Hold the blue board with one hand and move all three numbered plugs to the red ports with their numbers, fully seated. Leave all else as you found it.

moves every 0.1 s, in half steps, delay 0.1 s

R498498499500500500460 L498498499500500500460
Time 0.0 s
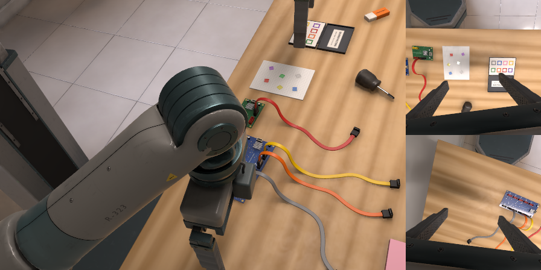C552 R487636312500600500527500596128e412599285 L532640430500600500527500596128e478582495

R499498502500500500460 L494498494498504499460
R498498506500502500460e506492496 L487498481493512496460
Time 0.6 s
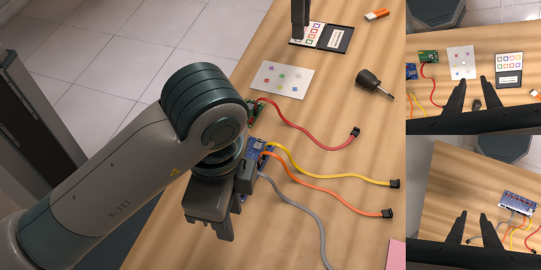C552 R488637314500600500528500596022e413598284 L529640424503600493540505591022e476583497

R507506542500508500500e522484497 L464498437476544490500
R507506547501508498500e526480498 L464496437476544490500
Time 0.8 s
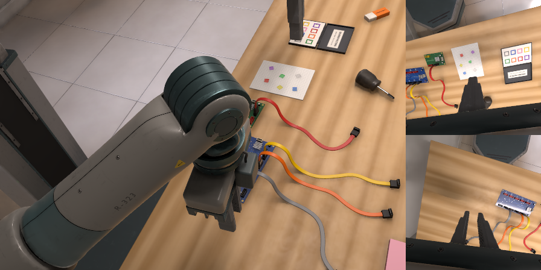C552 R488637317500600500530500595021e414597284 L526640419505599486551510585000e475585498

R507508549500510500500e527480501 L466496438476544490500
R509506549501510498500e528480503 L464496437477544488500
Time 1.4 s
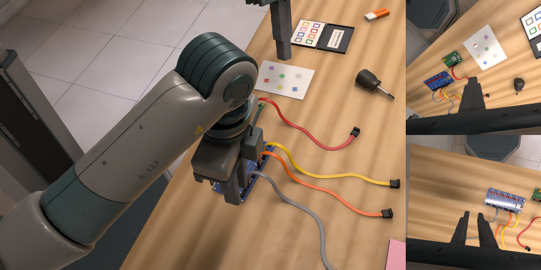C552 R491640329500600500538500593021e421592284 L518640404505593464580517557000e471588500

R507512547500510500500e532478506 L464496437476544490500
R507510547500508500500e532476506 L464496437477544488500
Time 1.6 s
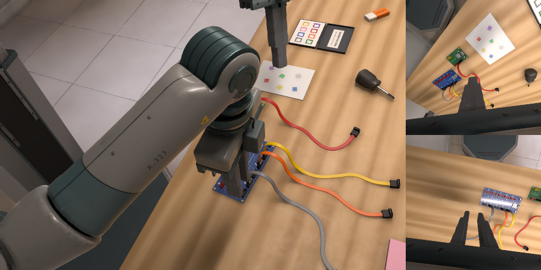C552 R492641333500600500540500591021e423591285 L515640399503591458587518545000e470589500

R507510542500508500500e528482511 L464498437475544487500
R506510540500508500500e523492518 L464500437477544488500
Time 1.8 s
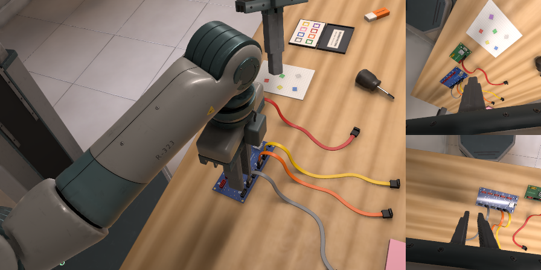C552 R493642337500600499542501591021e426589285 L512640393500588452593518533000e469590499

R504510537 L464502437476544490500
R504510533503506499500 L465504435477544488500
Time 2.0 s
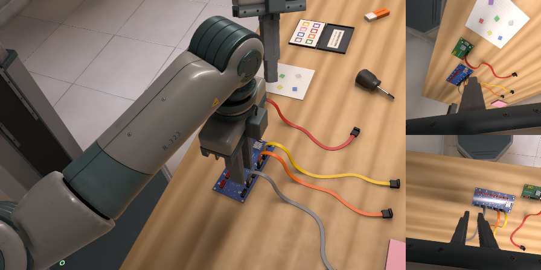C552 R493643340500600499545501589021e428588286 L510640388496584446597516519000e469592498

R505508529503506499500 L464510437477544488500
R502508526 L464512437475544487500
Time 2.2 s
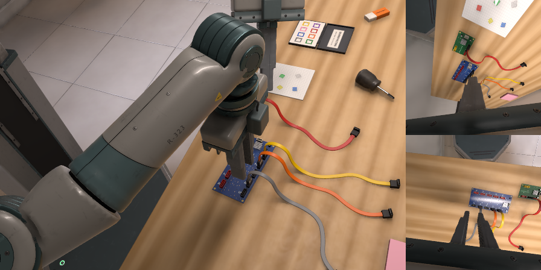C552 R494644343500600500546500589021e429588288 L507641383492581441599514506000e469593496

R503506522500504500500 L464516437477544488500
R502504520500504500500 L465518440477542488500
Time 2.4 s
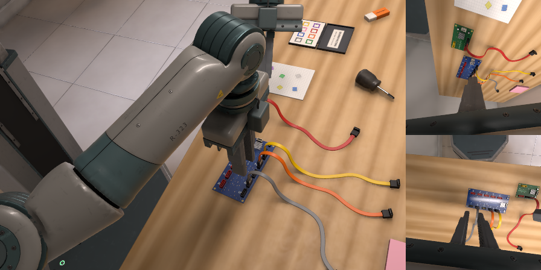C552 R494645345500600500547500588021e430589290 L504642378487577437599511492000e468594493

R501504517 L469516443479540489500
R499504515500504500500 L472516451482534492500
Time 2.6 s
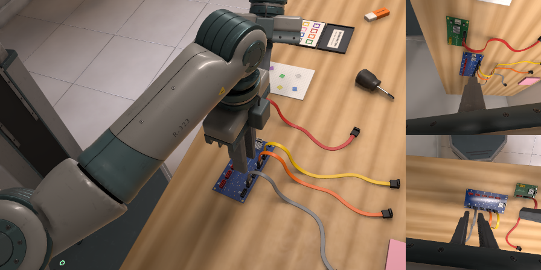C552 R495645346500600500548500588021e430590291 L501644373481573435598507480000e468596490

R499502510 L477512461485526493500
R499500508 L482508471489520494500
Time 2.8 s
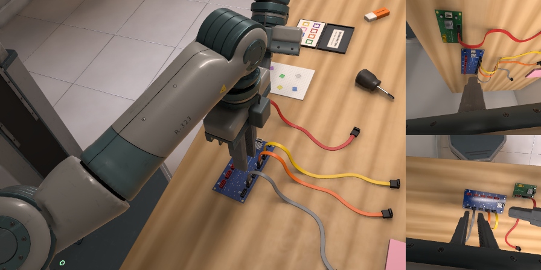C552 R495646348500600500549500587021e431590293 L499645369476570433595503470000e468598486

L489504484
hold
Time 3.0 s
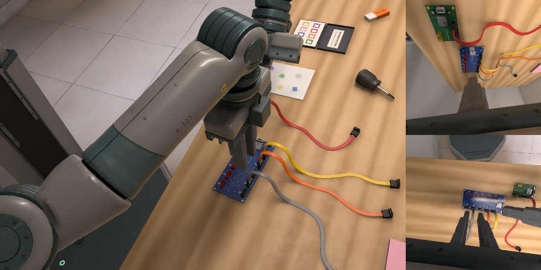C552 R495646348500600500550500587021e431590293 L498646367474569432593501464000e468599484

hold
hold
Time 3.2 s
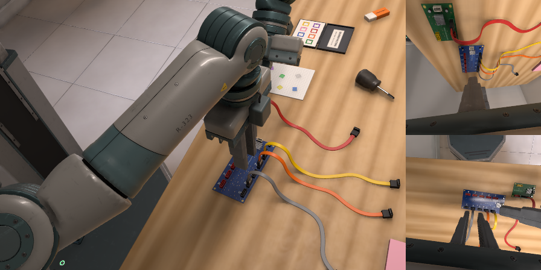C552 R495646348500600500550500587021e431590293 L498646366473568432593500463000e468599483

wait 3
R496498501 L496496501
hold
hold
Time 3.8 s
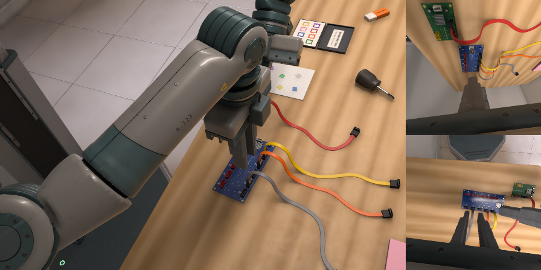C552 R495646348500600500550500587021e431590293 L498646366473568432593500463000e468599483

hold
R498502499 L496502499
R501520496 L494518492
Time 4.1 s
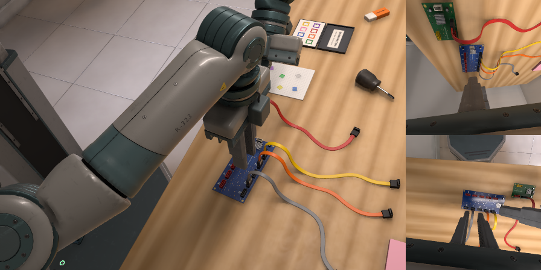C552 R495646348500600500550500587021e431590293 L497646366473568432593500463000e468599483

R504544495 L491538482
R504564495 L487568470
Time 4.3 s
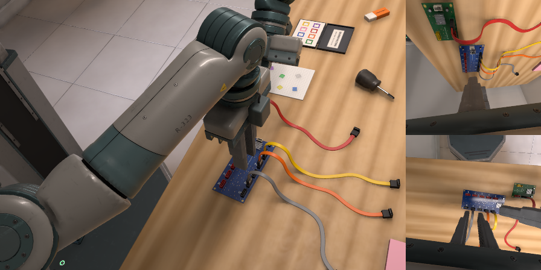C552 R495646348500600500550500587021e431591293 L497647366473568432593500463000e468599483

R501574496 L485588463
R501562498499500497500 L484586467
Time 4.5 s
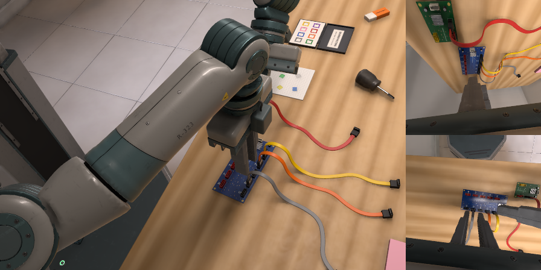C552 R495652348499600500550500587021e430592294 L497651364473568432593500463000e467601480

R498546499 L489568475
R498524499 L492544487
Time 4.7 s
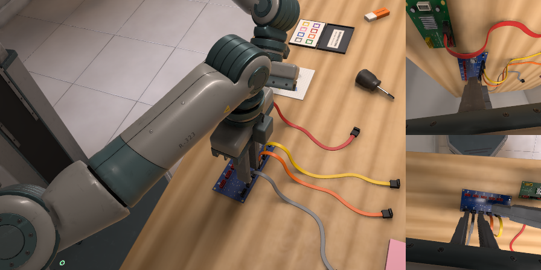C552 R496658348499600500550500587021e429594295 L495659361473568432593501463000e465604476

L496528494
R498502499 L496522499
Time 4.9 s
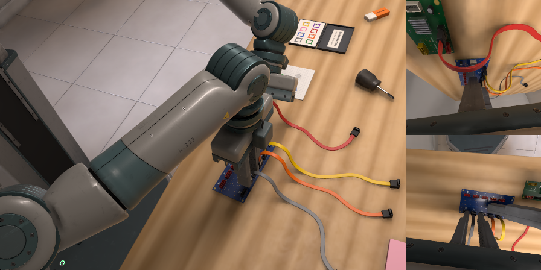C552 R496660347500600500550500587021e428595296 L495664359473568432593501463000e464605474

R498500499 L497522501
L497524501
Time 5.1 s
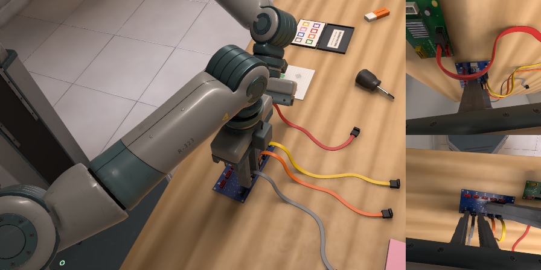C552 R496661348500600500550500587021e428595296 L495665359473568432593500463000e463606473

L497528503
L496530505
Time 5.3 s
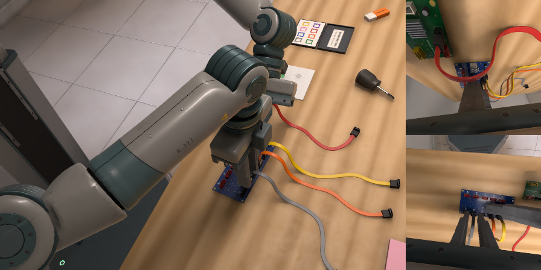C552 R495661348500600500550500587021e428595296 L495665358473567431593500463000e463606472

L496530505504502499500
hold
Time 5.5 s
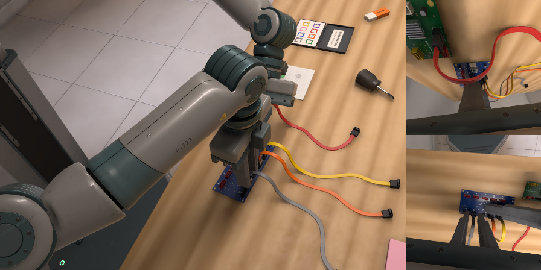C552 R495661348501600500550500587021e428595296 L495665358473567430593499463000e463606472

hold
L494530506506500500500
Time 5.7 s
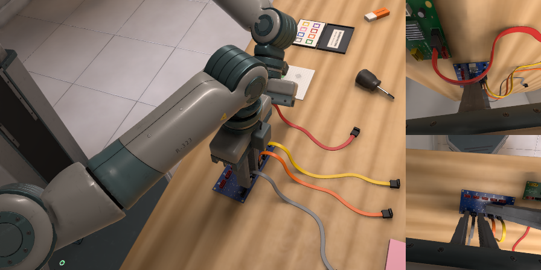C552 R495661348500600500550500587021e428595296 L495665358473566430593499463000e463606472

hold
hold
hold
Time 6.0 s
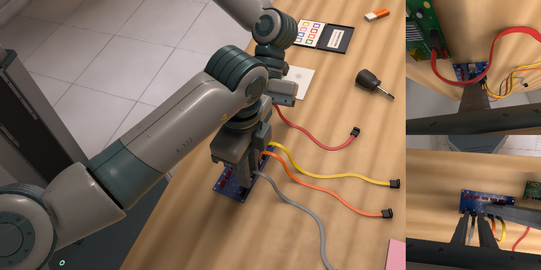C552 R495661348500600500550500587021e428595296 L495665358473566430593499463000e463606472

R503498499
hold
hold
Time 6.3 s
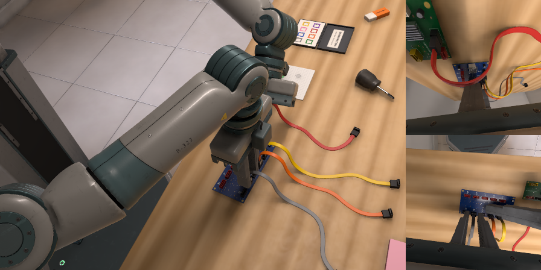C552 R495661347500600500550500587021e428595296 L495665358473566430593499463000e463606472

hold
R500504500
R502510501
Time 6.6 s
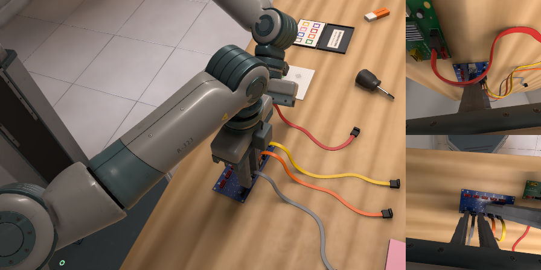C552 R496661347500600500550500587021e428595296 L495665358473566430593499463000e463606472

R500516500
R500520500
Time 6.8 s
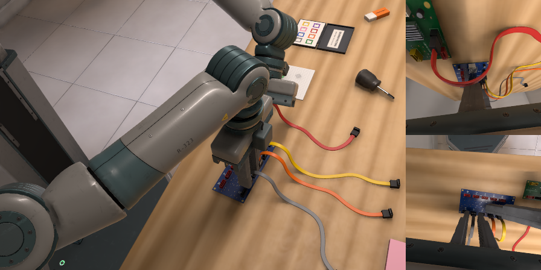C552 R496661348500600500550500587021e428595296 L495665358473566430593499463000e463606472

R500516500
R500512500
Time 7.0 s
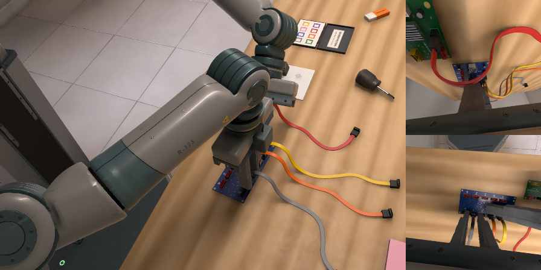C552 R496663348500600500550500587021e428596297 L495665358473566430593499463000e463606472

hold
hold
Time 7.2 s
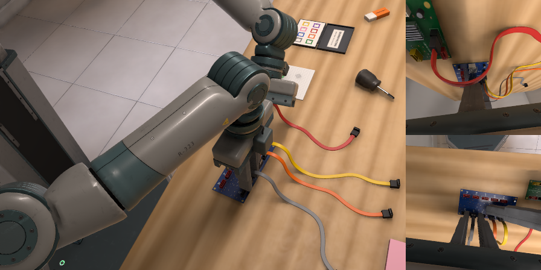C552 R496664348500600500550500587021e428596297 L495665358473566430593499463000e463606472

hold
R501500498502500501478
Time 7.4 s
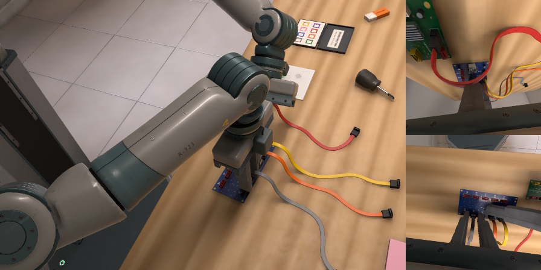C552 R496665348500600500550500587021e427596297 L495665358473566430593499463000e463606472

hold
hold
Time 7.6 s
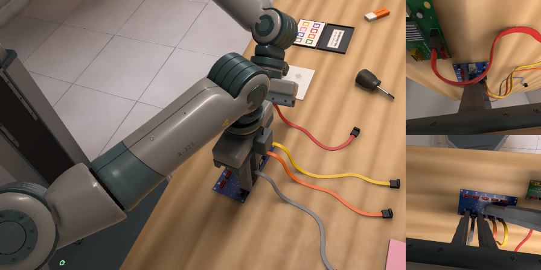C552 R496665348500600500550500587013e427596297 L495665358473566430593499463000e463606472

hold
R500498500
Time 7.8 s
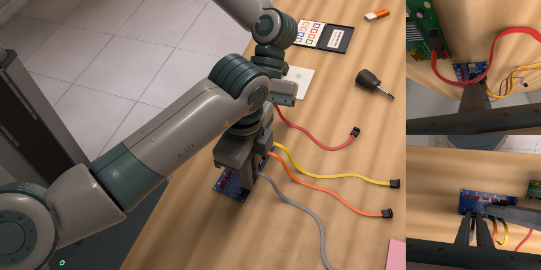C552 R496665348500600500550500587013e427596297 L495665358473566430593499463000e463606472

R500492500
R500488500
R500482500
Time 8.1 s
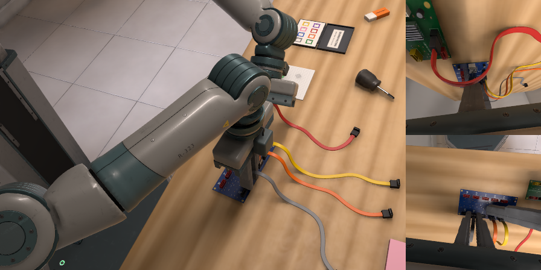C552 R496665348500600500550500587013e427596297 L495665358473566430593499463000e463606472

R500478500
R500478500
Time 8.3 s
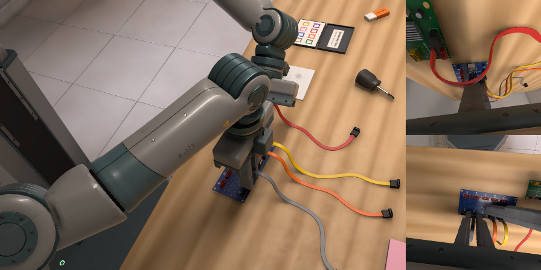C552 R496664348500600500550500587013e427596297 L495665358473566430593499463000e463606472

R500484500
hold
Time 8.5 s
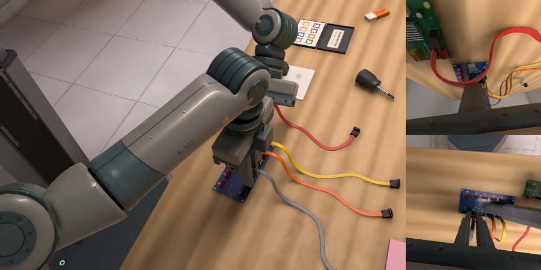C552 R496662348500600500550499587013e428595296 L495665358473566430593499463000e463606472

hold
hold
hold
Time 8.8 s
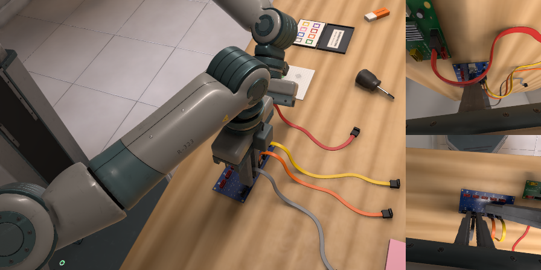C552 R496661348500600500550500587013e428595296 L495665358473566430593499463000e463606472

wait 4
R479498499
R460496501
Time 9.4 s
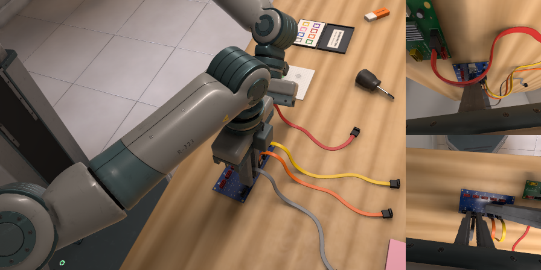C552 R496661348500600500550500587013e428595296 L495665358473566430593499463000e463606472

R441500501e468510475
R434504503500498500500
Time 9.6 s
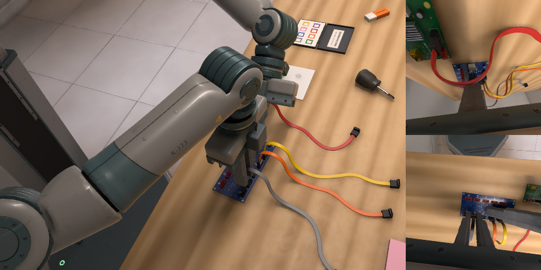C552 R492661348500600500550500587013e426596295 L495665358473566430593499463000e463606472

R442506502
R458506500
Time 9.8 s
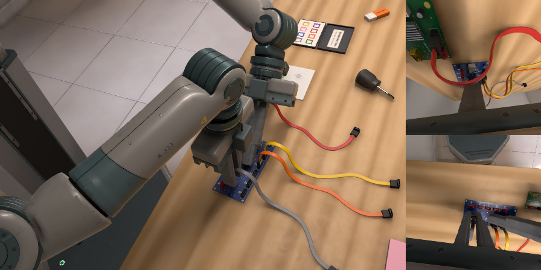C552 R487661348501600500549500587013e423597293 L495665358473566430593499463000e463606472

R477504501499500502500
hold
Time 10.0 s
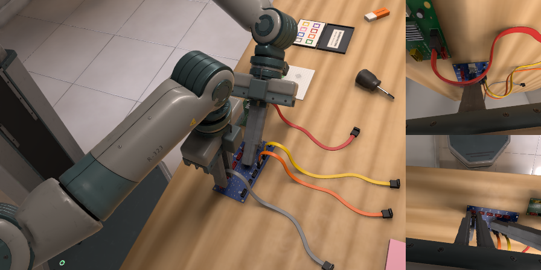C552 R483662348501600500549499587013e420598291 L495665358473566430593499463000e463606472

hold
hold
